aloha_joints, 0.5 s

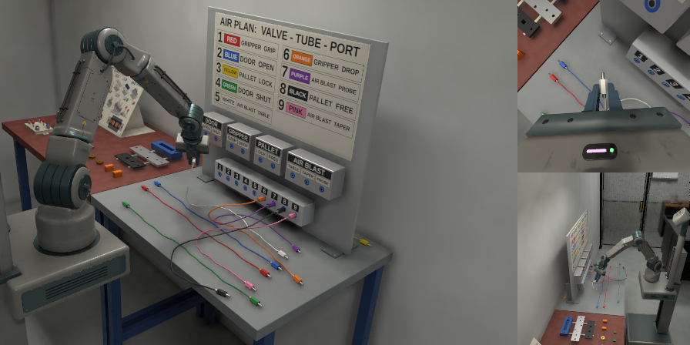R joints -37 32 -36 112 71 37 -93, 598 148 1010, 35 35 -87, 70 -72 -1, 15. Torso joints 573. Base. Camera -425 -1118 1686, 67 62 -40, 70 -71 8
[-0.642, 0.553, -0.621, 1.955, 1.245, 0.641, -1.624, 0.13, 0.573, 0.000, 0.000, 0.000]

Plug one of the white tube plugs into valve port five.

[-0.558, 0.498, -0.671, 2.121, 1.401, 0.493, -1.614, 0.00, 0.573, 0.000, 0.000, 0.000]
